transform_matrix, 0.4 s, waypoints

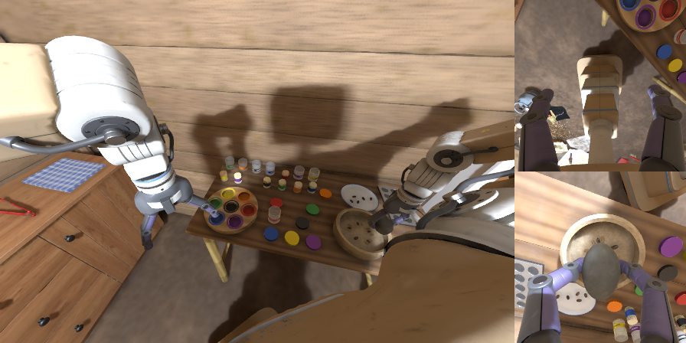R 125 -571 150, 1 0 -100, 49 87 1, 35, tips 0 -25 145, 0 26 145. L 346 -16 322, 0 0 -100, 0 -100 0, 126, tips 0 75 146, 0 -74 147. Base. Head -32 42. Camera 86 -51 675, 63 -39 -67, -53 -85 0
right matrix: -0.870 0.493 0.007 0.125 0.493 0.870 0.003 -0.571 -0.005 0.006 -1.000 0.150; gripper: 0.035; thumb: 0.000 -0.025 0.145; index: 0.000 0.026 0.145
left matrix: 1.000 -0.001 -0.001 0.346 -0.001 -1.000 0.002 -0.016 -0.001 -0.002 -1.000 0.322; gripper: 0.126; thumb: 0.000 0.075 0.146; index: 0.000 -0.074 0.147
base: 0.000 0.000 0.000
head: -0.557 0.732

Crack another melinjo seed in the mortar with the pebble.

right matrix: -0.770 0.638 0.002 0.209 0.638 0.770 0.000 -0.543 -0.002 0.002 -1.000 0.121; gripper: 0.020; thumb: 0.000 0.007 0.131; index: 0.000 -0.020 0.119
left matrix: 1.000 0.000 -0.002 0.348 0.000 -1.000 0.001 -0.017 -0.002 -0.001 -1.000 0.320
base: -0.001 0.001 0.000
